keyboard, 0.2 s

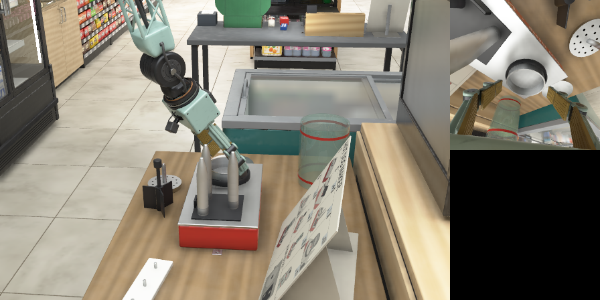R 0 649 1376, 44 85 29, -54 -1 84, 128. Camera 774, 0 41 91, 100 1 0

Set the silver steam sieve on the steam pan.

> a6 r30 w1 x40
